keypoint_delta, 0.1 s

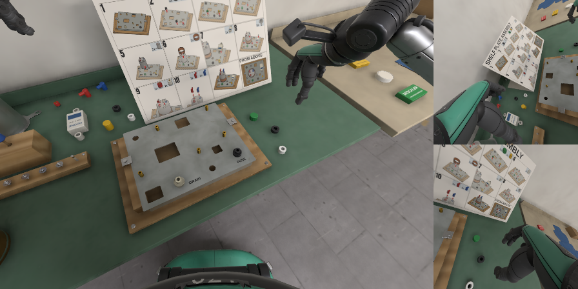R 199 294 375, 0 100 0, 0 0 100, 53, tips 15 12 125, 24 78 126, 6 81 125, -10 40 67, -21 39 60. L -346 141 286, 0 100 0, -31 0 -95, 96, tips 15 12 123, 21 -106 124, 4 -106 125, -13 -107 122, -28 -104 102. Base. Head -2 47. Camera 471, 0 82 58, 100 -1 0

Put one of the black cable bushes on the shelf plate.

R499525502499500511501500490t500507500i500497500m500496500r500500500l500500500 L500500500 B500500500
